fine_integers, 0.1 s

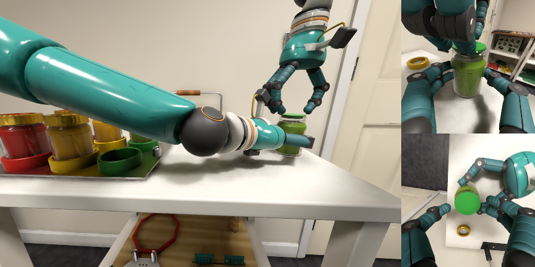R 406 -327 905, 0 1 -100, 15 99 1, 62, tips 0 -40 139, 12 39 140, -12 40 140. L 404 -321 845, 19 -97 -15, -98 -19 -1, 52, tips 0 34 145, 12 -35 146, -12 -35 147. Base. Camera 180 -30 927, 92 -31 -25, -32 -95 0
40591,-32660,90468,2439,31307,173,6212,0,-3983,13872,1151,3920,14013,-1151,3958,13987,40418,-32125,84509,14677,-12218,12673,5246,0,3449,14502,1151,-3498,14644,-1151,-3516,14653,0,0,0

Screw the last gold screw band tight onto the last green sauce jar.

42523,-33225,91772,1308,31399,93,6504,0,-4111,14129,1151,4088,14280,-1152,4126,14303,40418,-32115,84515,14676,-12219,12678,3654,0,-899,12355,1152,94,13445,-1151,135,13453,-4,17,0
